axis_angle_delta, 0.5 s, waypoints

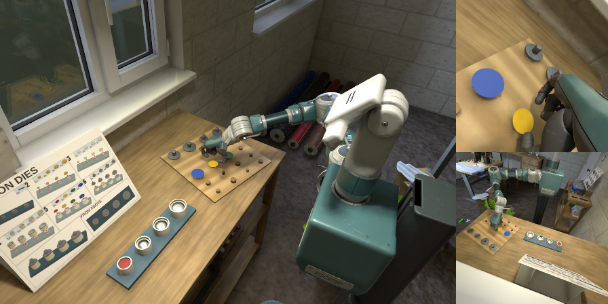R 538 -314 39, 0 0 -100, 100 -4 0, 29, tips 16 17 107, 16 77 108, 7 43 74, -10 40 66, -22 39 59. Base. Camera 118 525 889, 30 -70 -65, -90 -44 6

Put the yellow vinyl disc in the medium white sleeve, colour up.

position: 0.0 0.1 -2.4; rotation: 0.80 -0.12 -0.59 0.5; gripper: 2.8; thumb: 0.0 0.0 0.0; index: 0.0 -0.1 0.0; middle: 0.0 0.0 -0.1; little: 0.0 0.0 0.0
base: 0.0 0.0 0.0
